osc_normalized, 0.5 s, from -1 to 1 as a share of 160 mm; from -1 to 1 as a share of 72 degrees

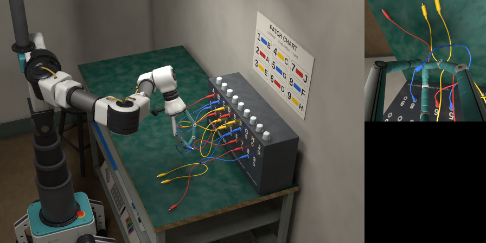R 517 -367 147, 17 -37 -91, 67 72 -17, 4, tips 0 -15 198, 2 3 196, -6 4 198. Base. Camera -80 -1931 1489, 28 76 -59, 94 -35 0

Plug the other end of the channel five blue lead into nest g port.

[0.347, -0.343, 0.261, -0.031, 0.015, 0.444, 0.97, 0.000, 0.000, 0.000, 0.000, 0.000, 0.000, 0.000, 0.000, 0.000, 0.000, 0.000, 0.000]
